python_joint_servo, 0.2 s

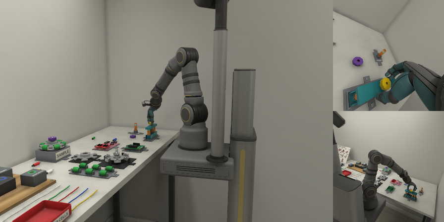R joints 40 5 -1 128 -40 17 54, 355 -284 99, 0 2 -100, 50 -87 -1, 43, tips 13 11 104, 21 67 105, 5 67 105. Torso joints 492. Base. Camera -125 1271 436, 24 -96 -16, -97 -24 0
arm.servo_j([0.694, 0.079, -0.023, 2.227, -0.690, 0.296, 0.943])
arm.gripper.move(0.043)
arm.move_thumb(0.013, 0.011, 0.104)
arm.move_index(0.021, 0.067, 0.105)
arm.move_middle(0.005, 0.067, 0.105)
torso.move(0.492)
base.move(0.000, 0.000, 0.000)

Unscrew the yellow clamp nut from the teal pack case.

arm.servo_j([0.452, 0.142, -0.153, 2.149, -0.887, 0.578, 1.539])
arm.move_index(0.020, 0.067, 0.105)
